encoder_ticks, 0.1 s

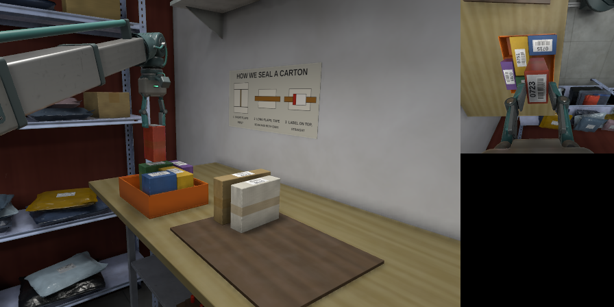R joints -41 105 198 199 0 -105 -49, 675 543 1115, 0 0 -100, -100 -1 0, 42. Torso joints 629. Base. Camera 283 -345 1203, 60 77 -19, 79 -61 1
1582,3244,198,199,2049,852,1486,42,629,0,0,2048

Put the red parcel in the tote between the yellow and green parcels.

1582,3234,196,198,2050,863,1487,38,630,0,0,2048
